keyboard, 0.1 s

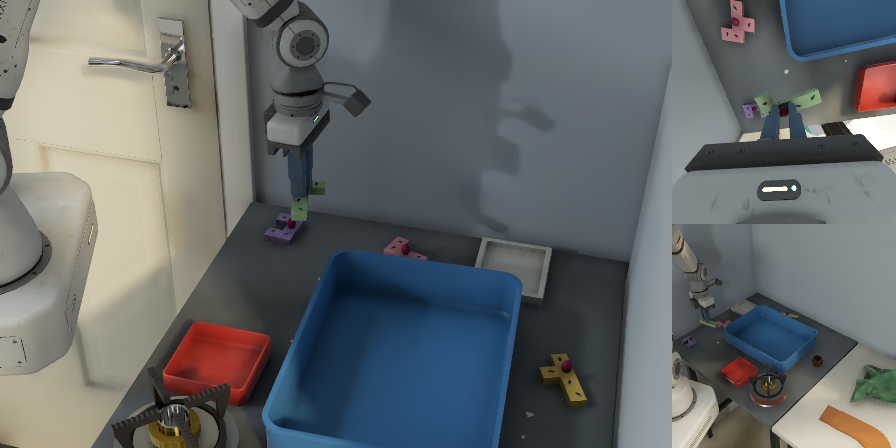R -48 738 1171, 1 100 0, -35 0 -94, 12. Base. Camera 1672, 0 57 82, 100 0 0

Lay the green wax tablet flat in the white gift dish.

> d26 r14 s4 q7 x3
